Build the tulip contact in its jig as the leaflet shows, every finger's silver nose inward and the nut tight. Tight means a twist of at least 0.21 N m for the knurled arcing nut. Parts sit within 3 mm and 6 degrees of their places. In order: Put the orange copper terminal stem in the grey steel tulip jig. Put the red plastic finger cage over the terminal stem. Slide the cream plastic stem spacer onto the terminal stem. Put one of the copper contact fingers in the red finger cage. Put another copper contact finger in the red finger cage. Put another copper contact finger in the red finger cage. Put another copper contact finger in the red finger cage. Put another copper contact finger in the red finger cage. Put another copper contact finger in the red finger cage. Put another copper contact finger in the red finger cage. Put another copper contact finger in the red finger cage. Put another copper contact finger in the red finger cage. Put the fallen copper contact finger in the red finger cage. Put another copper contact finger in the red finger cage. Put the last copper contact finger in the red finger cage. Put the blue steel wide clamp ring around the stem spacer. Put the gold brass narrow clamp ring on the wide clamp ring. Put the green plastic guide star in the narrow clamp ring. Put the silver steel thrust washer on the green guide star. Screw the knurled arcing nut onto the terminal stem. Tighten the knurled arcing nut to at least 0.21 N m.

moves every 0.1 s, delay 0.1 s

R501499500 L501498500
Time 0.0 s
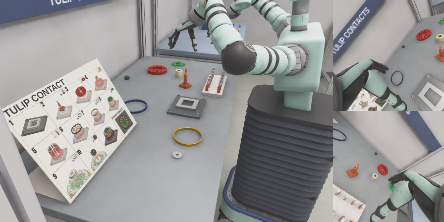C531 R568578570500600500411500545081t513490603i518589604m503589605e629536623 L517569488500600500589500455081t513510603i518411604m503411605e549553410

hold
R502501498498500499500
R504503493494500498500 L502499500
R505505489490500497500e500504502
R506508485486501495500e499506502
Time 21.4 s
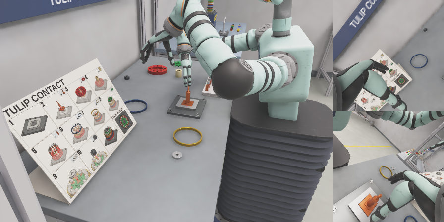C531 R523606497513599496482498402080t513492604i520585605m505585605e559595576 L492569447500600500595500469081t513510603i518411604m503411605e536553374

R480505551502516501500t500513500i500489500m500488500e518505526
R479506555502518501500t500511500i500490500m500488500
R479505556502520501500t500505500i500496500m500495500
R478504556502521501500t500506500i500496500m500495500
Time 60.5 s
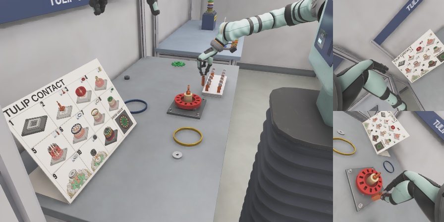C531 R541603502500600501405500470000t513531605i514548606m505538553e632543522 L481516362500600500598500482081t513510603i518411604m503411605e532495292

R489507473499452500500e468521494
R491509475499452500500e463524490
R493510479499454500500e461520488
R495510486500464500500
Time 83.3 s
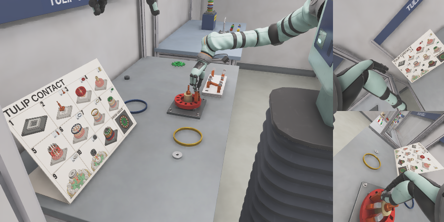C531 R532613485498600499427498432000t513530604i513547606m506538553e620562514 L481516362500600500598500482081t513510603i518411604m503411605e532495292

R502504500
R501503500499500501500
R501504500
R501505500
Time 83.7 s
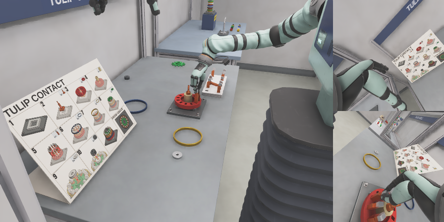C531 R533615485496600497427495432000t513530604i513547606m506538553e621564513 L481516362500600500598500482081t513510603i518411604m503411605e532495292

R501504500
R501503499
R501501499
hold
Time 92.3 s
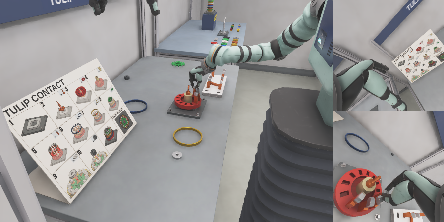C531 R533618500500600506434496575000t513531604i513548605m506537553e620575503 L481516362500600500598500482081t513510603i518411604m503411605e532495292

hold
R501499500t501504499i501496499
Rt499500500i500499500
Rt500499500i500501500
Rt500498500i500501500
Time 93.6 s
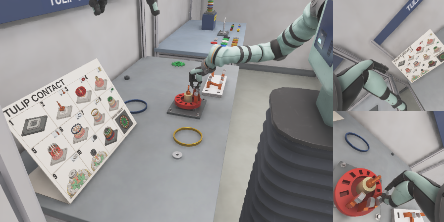C531 R533617500500600506434496575004t513528604i513551605m506537553e620575503 L481516362500600500598500482081t513510603i518411604m503411605e532495292

R508474509500508500500m500500501
R519472524500515500500i500501500m500500503
R528477536499519500500t500499501e516495507
R533486544499521500500m500499506e521493509
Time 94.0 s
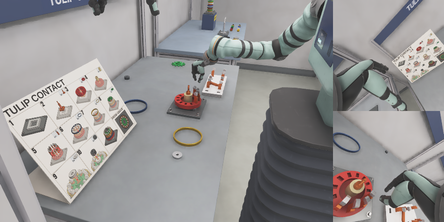C531 R538607507501600505447496585006t513526604i513552605m506537555e624574505 L481516361500600500598500482081t513510603i518411604m503411605e532495292

R536493548499521500500e524493507
R537498548499520500500m500500504e525492506
R537502548499520500500m500501503e524491505
R536505548500520500500m500500502e522492504
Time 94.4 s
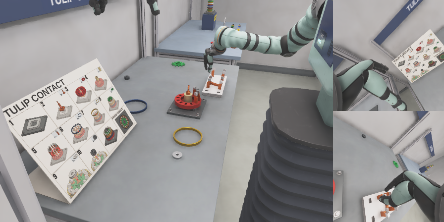C531 R554605527501600502475498597007t513525605i513553605m506536560e635570508 L481515362500600500598500482081t513510603i518411604m503411605e532495292

R536508547500519500500m500500502e519493503
R536510547500520500500e516493503
R535514545500520501500
R534518543500520501500
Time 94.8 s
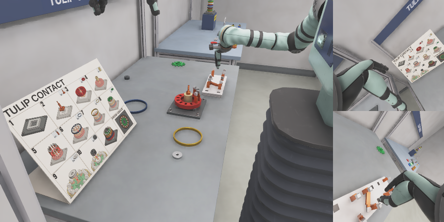C531 R569609548501600500505499600007t513525605i513553605m506537562e642567509 L481516362500600500598500482081t513510603i518411604m503411605e532495292

R527520535500519501500
R518521522501515500500
R509516510501509500500
R504507503
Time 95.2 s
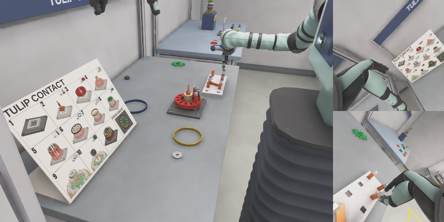C531 R579618561500600500529500596007t513525605i513553605m506537562e641569508 L481516362500600500598500482081t513510603i518411604m503411605e532495292

R502501500501501500500
hold
hold
hold
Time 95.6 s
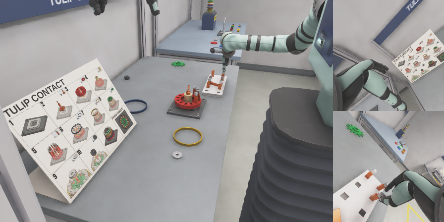C531 R580620561500600500531500595007t513525605i513553605m506537562e641569508 L481516362500600500598500482081t513510603i518411604m503411605e532495292

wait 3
R500498499
hold
hold
R501505499t500504500i500497500
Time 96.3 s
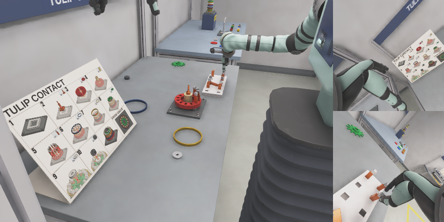C531 R580620561500600500531500595007t513525605i513553605m506537562e641569508 L481516362500600500598500482081t513510603i518411604m503411605e532495292

R501510499501501500500t499506500i500495500
R501509499t499506500
R500505499500500500500t500506500i501495500
Rt500502499i500498499
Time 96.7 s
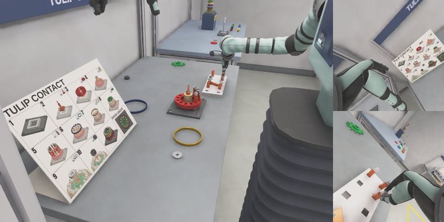C531 R579624561500600501532499595000t512530605i513549606m506537562e640570507 L481516362500600500598500482081t513510603i518411604m503411605e532495292

Rt501506498i501494498m500500499
Rt501510496i501490496m500500497
hold
R501497500t501510497i502490497m500500497
R501489500m500500497
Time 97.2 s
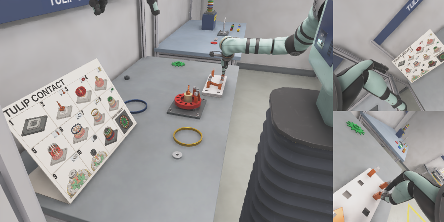C531 R579624561500600501532499595000t513531604i513548605m506537560e640570507 L481516362500600500598500482081t513510603i518411604m503411605e532495292

R500479498500498500500
R496468491500489500500m500500497e512487508
R490459482500479500500
R482460469500471500500
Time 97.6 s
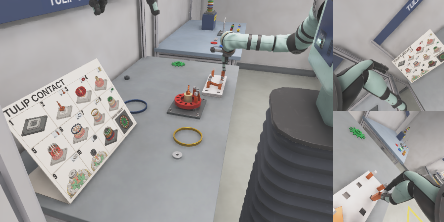C531 R578614559500600501521499598000t513531605i514548606m506537556e645566509 L481516362500600500598500482081t513510603i518411604m503411605e532495292

R475467458500466500500i501490496m500500498
R471474453499465500500
R469480450499466500500
R468485448499466500500t502510497m500501498
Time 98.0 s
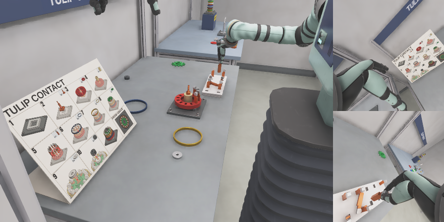C531 R566601541500600502471499596000t512531605i514548605m506537554e648561512 L481515362500600500598500482081t513510603i518411604m503411605e532495292

R468488448499466500500
R468490448499467500500
R468492447499467500500
R468495447499466500500
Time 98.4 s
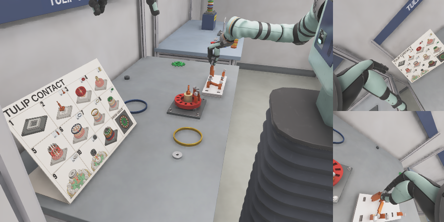C531 R552597519500600502429499570000t513531605i513548605m506538553e641561513 L481516362500600500598500482081t513510603i518411604m503411605e532495292

R467497447499465501500
R467499447498464501500
R468501448498464500500
R471505452499462500500
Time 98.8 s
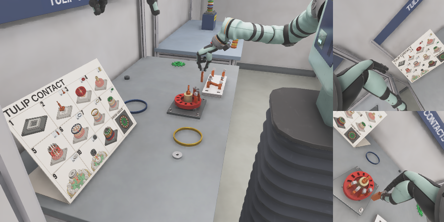C531 R537596496500600501403500524000t513531605i513548605m506538553e627563513 L481516362500600500598500482081t513510603i518411604m503411605e532495292

R475509458499463500500
R485517474499474501500
R494524490499487501500
R500526497499495501500
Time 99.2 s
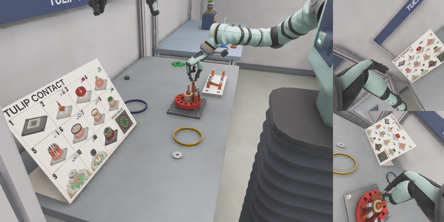C531 R527603482501600501402501480000t513531605i513548605m506538553e619566511 L480516361500600500598500482081t513510603i518411604m503411605e532495292

R502524499
R501514500
R500505500
hold
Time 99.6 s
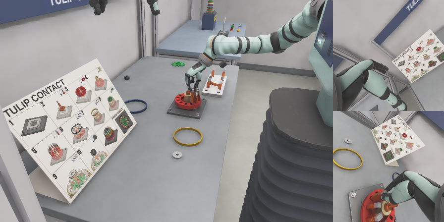C531 R527612482500600500403500478000t513531605i513548605m506538553e620569509 L481515362500600500598500482081t513510603i518411604m503411605e532495292

hold
hold
hold
hold
hold
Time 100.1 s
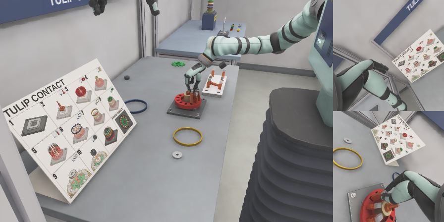C531 R527612482500600500403500478000t513531605i513548605m506538553e620569509 L481516362500600500598500482081t513510603i518411604m503411605e532495292

R502499500
hold
hold
hold
R501499500499501500500
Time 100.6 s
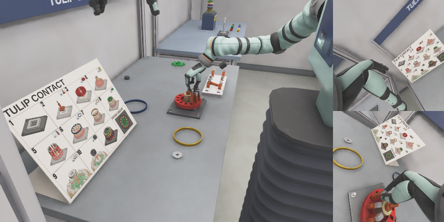C531 R527612482500600500403500478000t513531605i513548605m506538553e620569509 L481516362500600500598500482081t513510603i518411604m503411605e532495292

R501501501498502500500
R501503501498503501500
R501504500
R501504500
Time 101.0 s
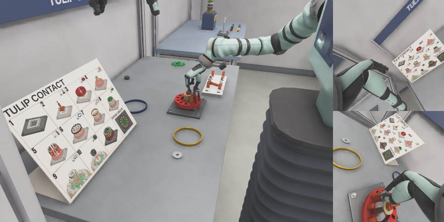C531 R527614482499600498402499481000t513531605i513548605m506538553e621570508 L481516362500600500598500482081t513510603i518411604m503411605e532495292

R501504500
R501504500
R501504500
R501503499
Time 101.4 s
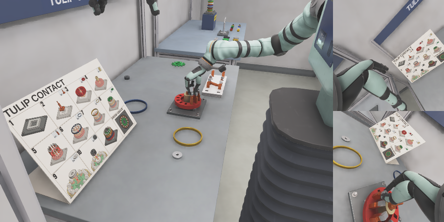C531 R527617482499600498402499481000t513531605i513548605m506538553e621571507 L481516362500600500598500482081t513510603i518411604m503411605e532495292

hold
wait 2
Rt501505498i501496498
Rt500501500i500499500
R501498500t500499500i500501500
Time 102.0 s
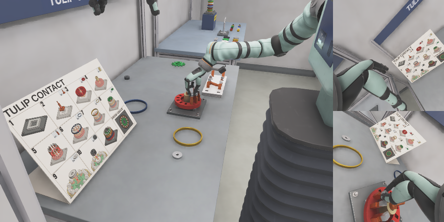C531 R527617482499600498402499481000t513531605i514548605m506538553e621572507 L481516362500600500598500482081t513510603i518411604m503411605e532495292

Rt500498500i500501500
Rt500498500i500502500
Rt500497500i499503500
Rt500496500i499504500
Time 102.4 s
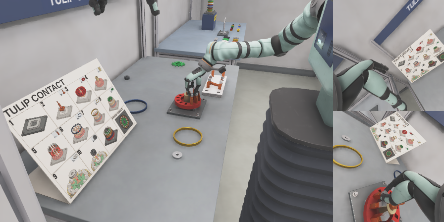C531 R527617482499600498402499481004t513528605i513551605m506538553e621572507 L481516362500600500598500482081t513510603i518411604m503411605e532495292

Ri499502500m500499504
Ri500501500
Rm500499504
R502492500500499500500
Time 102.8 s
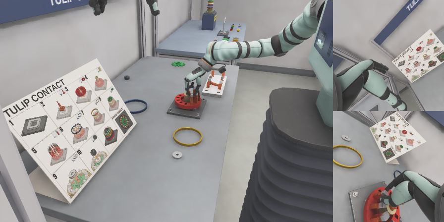C531 R527617482499600498402499481007t513526605i513553606m506537556e621572507 L481516361500600500598500482081t513510603i518411604m503411605e532495292

R502481501500497500500
R506474510500491500500t500498500e502483513
R514472526500483499500t500500499m500500502e509471521
R521477539500477499500m500499503e514467522
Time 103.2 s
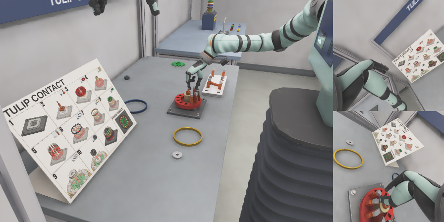C531 R530607487500600498406499467008t513525605i513553606m506537557e623563513 L481516361500600500598500482081t513510603i518411604m503411605e532495292

R525486549500475500500t500501500e516472517
R526495553500475500500m499500503e513481510
R527501553501476500500e507490505
R526506552501476500500
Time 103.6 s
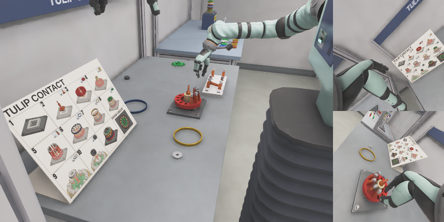C531 R542605510500600499424500435007t513525605i513553606m505536561e629555518 L481515362500600500598500482081t513510603i518411604m503411605e532495292

R526511551501476500500m500501502
R526515550501476500500
R524520548501476499500
R519522537501479499500
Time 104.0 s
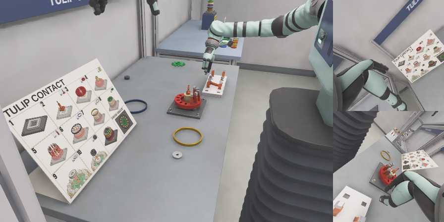C531 R553612532500600499453499412007t513526605i513553606m505537563e622555518 L481516362500600500598500482081t513510603i518411604m503411605e532495292

R513522522501484500500
R507516510501490500500
R504507502502495499500
R502501499
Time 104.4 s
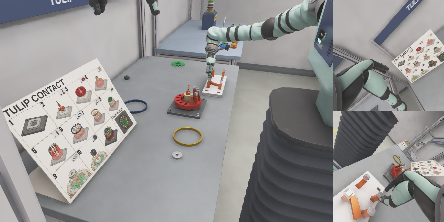C531 R556619538500600500468500405007t513526605i513553606m505537563e614556516 L481516362500600500598500482081t513510603i518411604m503411605e532495292

hold
R501499499
R501499499500500500500
hold
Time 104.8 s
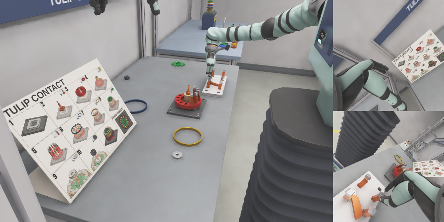C531 R556619538500600500469500405007t513526605i513553606m505537563e614556516 L481515362500600500598500482081t513510603i518411604m503411605e532495292

R500502499t500506500i501495500
R500509499
R501510498t500506500i501494500
R501507498t500506500i500494500
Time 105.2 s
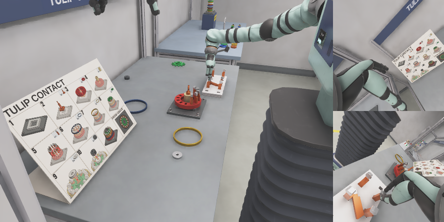C531 R556623538500600500469500405001t513530605i514549606m505537563e612558515 L481516362500600500598500482081t513510603i518411604m503411605e532495292

R501503499t500503499i500497499
Rt501507497i501493497m500500498
Rt501510496i502490495m500500497
R501499500
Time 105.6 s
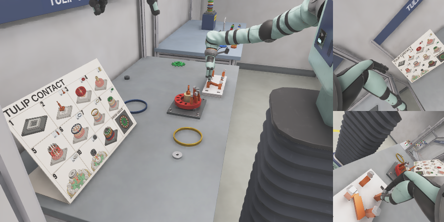C531 R556624538500600500469500405000t513531605i514548605m505537561e612558515 L481516362500600500598500482081t513510603i518411604m503411605e532495292

Rt501511497i502490497m500500497
Rm500500497
R501493499
R501484498
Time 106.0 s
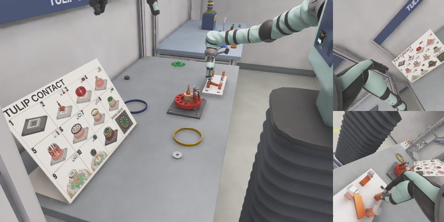C531 R556623538500600500469500405000t513532605i515548606m505537558e612558515 L481516362500600500598500482081t513510603i518411604m503411605e532495292

R496475494500510500500i501489496m500500497
R489468484500526500500
R481467473500538500500
R474472463500544501500m500500498
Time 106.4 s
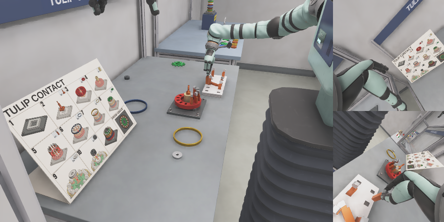C531 R551611532501600502438502421000t513532605i515548606m505537555e626554518 L481516362500600500598500482081t513510603i518411604m503411605e532495292

R469479458499547501500
R466484456499548501500
R466489456499547502500e496501500
R468494457499546502500e485519492
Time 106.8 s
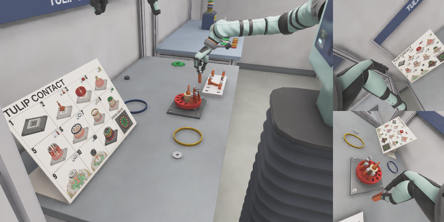C531 R537605514503600501402503481000t513532605i515548606m505537554e630552519 L481516362500600500598500482081t513510603i518411604m503411605e532495292

R474499466500540503500
R484503480501529503500
R493505490500518502500
R498503496500509501500
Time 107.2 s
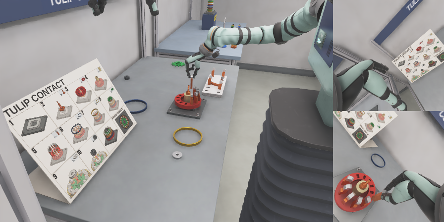C531 R528607504501600500404501527000t513532605i515548606m505537554e623562514 L481516361500600500598500482081t513510603i518411604m503411605e532495292

hold
R501499499
hold
hold
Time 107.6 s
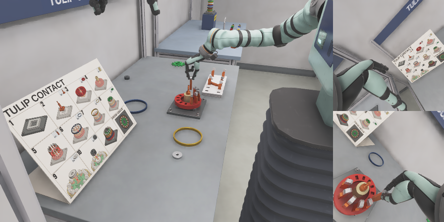C531 R528607503500600500404500529000t513532605i515548606m505537554e623563513 L481516362500600500598500482081t513510603i518411604m503411605e532495292

Rt503510497m500501499
R501502499501503501500
R501508499503508502500
R501511499503508502500
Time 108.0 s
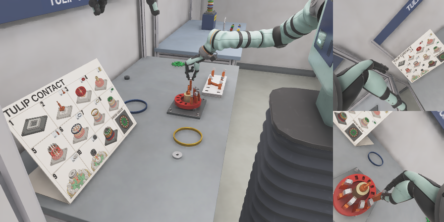C531 R528609503499600502406498534000t514531605i515548606m505538553e623565512 L481516362500600500598500482081t513510603i518411604m503411605e532495292

R501510499
R501506499
R501502499
R501500500
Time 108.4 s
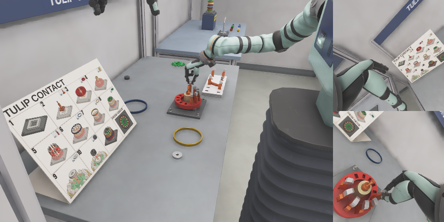C531 R528613503498600503407497537000t514531605i515548606m505538553e623568510 L481516362500600500598500482081t513510603i518411604m503411605e532495292

hold
hold
hold
R501499500
R501502500501498499500
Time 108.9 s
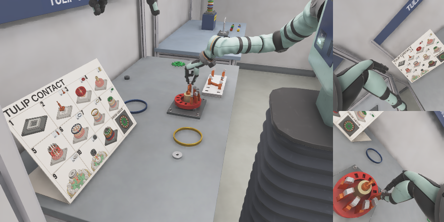C531 R528613503498600503407497537000t514531605i515548606m505538553e623568510 L481516362500600500598500482081t513510603i518411604m503411605e532495292

R501503500
R501503500
R501504499500499500500
R501504499
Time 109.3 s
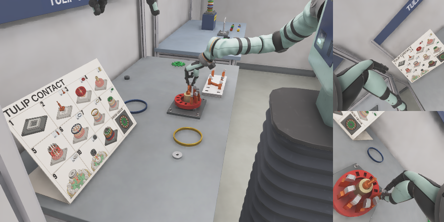C531 R528615503499600504406498535000t514531605i515548606m505538553e623568510 L481516362500600500598500482081t513510603i518411604m503411605e532495292

R501503500
R501503500
R501502500
hold
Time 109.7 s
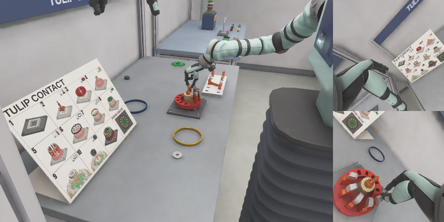C531 R528617503499600504406498535000t514531605i515548606m505538553e623569509 L481516362500600500598500482081t513510603i518411604m503411605e532495292

hold
Rt501508497i501492497
Rt500503499i500497499
Rt500499500i500501500
Rt500499500i500501500
